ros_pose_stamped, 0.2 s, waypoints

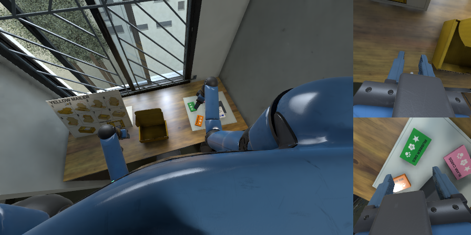R 506 -327 112, 8 14 -99, 64 -77 -6, 82. L 419 225 106, 21 -3 -98, -13 -99 0, 32. Base. Camera 89 -19 864, 42 -14 -89, -31 -95 0
right_pose: {position: {x: 0.5061, y: -0.3271, z: 0.1122}, orientation: {x: -0.939, y: -0.335, z: -0.059, w: 0.052}}
right_gripper: {position: 0.0818}
left_pose: {position: {x: 0.4194, y: 0.2248, z: 0.1058}, orientation: {x: 0.992, y: -0.064, z: 0.105, w: 0.007}}
left_gripper: {position: 0.0323}
base: {forward: 0.0000, left: 0.0000, turn_left: 0.000}

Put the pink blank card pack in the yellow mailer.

right_pose: {position: {x: 0.5557, y: -0.4051, z: 0.1173}, orientation: {x: -0.888, y: -0.450, z: -0.073, w: 0.055}}
left_pose: {position: {x: 0.4196, y: 0.2245, z: 0.1054}, orientation: {x: 0.992, y: -0.064, z: 0.105, w: 0.007}}
base: {forward: 0.0000, left: -0.0001, turn_left: 0.000}
